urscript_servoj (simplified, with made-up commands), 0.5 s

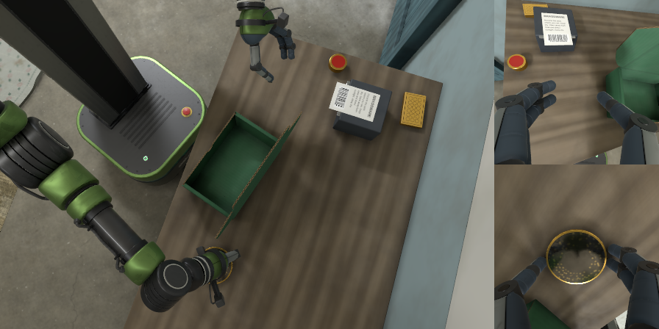R joints 6 31 55 38 -73 101, 681 -223 17, 4 -3 -100, -43 -90 1, 90, tips 0 -54 145, 12 54 147, -12 52 146. L joints 21 -12 122 56 -85 70, 506 242 149, 64 -5 -77, 8 -99 14, 61, tips 0 40 145, 12 -39 147, -12 -38 147. Torso joints 664. Base. Camera 710 -117 929, -14 15 -98, 78 63 -1
right: servoj([0.1062, 0.5351, 0.9673, 0.6631, -1.2682, 1.7625])
right: rq_move(73)
right: set_thumb([0.000, -0.054, 0.145])
right: set_index([0.012, 0.054, 0.147])
right: set_middle([-0.012, 0.052, 0.146])
left: servoj([0.3610, -0.2104, 2.1259, 0.9761, -1.4834, 1.2162])
left: rq_move(132)
left: set_thumb([0.000, 0.040, 0.145])
left: set_index([0.012, -0.039, 0.147])
left: set_middle([-0.012, -0.038, 0.147])
set_torso([0.664])
set_base([0.000, 0.000, 0.0000])

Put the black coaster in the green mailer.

right: servoj([0.1060, 0.5335, 0.9732, 0.6623, -1.2715, 1.7655])
right: rq_move(119)
right: set_thumb([0.000, -0.038, 0.145])
right: set_index([0.012, 0.040, 0.147])
right: set_middle([-0.012, 0.039, 0.147])
left: rq_move(130)
set_base([0.000, 0.000, 0.0001])
